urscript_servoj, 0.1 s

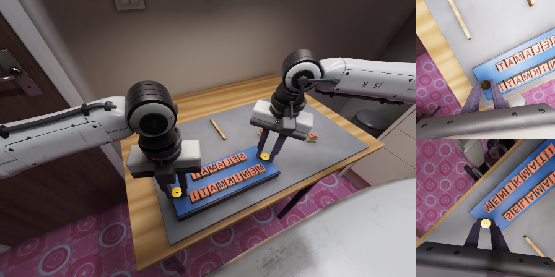R joints 91 77 -91 128 -89 90 -77, 344 -317 59, 0 0 -100, 79 61 0, 25. L joints 85 7 -85 103 86 -96 77, 347 -43 58, 0 0 -100, -32 -95 0, 27. Torso joints 290. Base. Head -25 47. Camera 142 -34 459, 62 -29 -73, -42 -91 0
servoj([1.5955, 1.3415, -1.5873, 2.2319, -1.5597, 1.5710, -1.3421]) # right
rq_move(205) # right
servoj([1.4799, 0.1145, -1.4784, 1.8013, 1.4989, -1.6694, 1.3514]) # left
rq_move(202) # left
set_torso([0.290])
set_base([0.000, 0.000, 0.0000])
set_head([-0.4384, 0.8202])

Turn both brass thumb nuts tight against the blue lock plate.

servoj([1.5755, 1.3332, -1.5653, 2.2295, -1.5630, 1.5838, -0.8563]) # right
rq_move(255) # right
servoj([1.4838, 0.1157, -1.4820, 1.8009, 1.5031, -1.6644, 0.8706]) # left
rq_move(255) # left
set_head([-0.4357, 0.8202])
